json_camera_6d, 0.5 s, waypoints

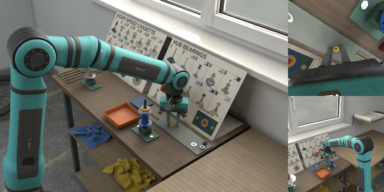R 121 115 1403, 0 84 54, -99 -7 11, 26. Camera 873, 0 -84 -54
{"arm": {"position": [0.121, 0.115, 1.403], "rotation": [-0.135, 0.536, -0.833, -0.991, -0.071, 0.115], "gripper": 0.026}}

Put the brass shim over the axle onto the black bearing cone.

{"arm": {"position": [0.121, 0.116, 1.404], "rotation": [-0.135, 0.537, -0.833, -0.991, -0.072, 0.114], "gripper": 0.018}}
